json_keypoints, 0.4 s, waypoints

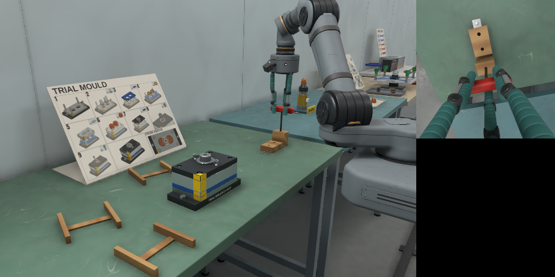R 501 -194 138, 1 1 -100, 86 51 1, 37. Base. Camera -65 922 411, 60 -74 -30, -77 -63 -1
{"arm": {"points": [500.4, -194.5, 258.5, 476.5, -208.2, 138.3, 525.7, -179.1, 138.7]}, "base": [0.0, 0.0, 0.000]}

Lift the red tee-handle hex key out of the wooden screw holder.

{"arm": {"points": [500.4, -194.2, 258.7, 483.9, -203.8, 138.6, 518.6, -183.2, 138.9]}}
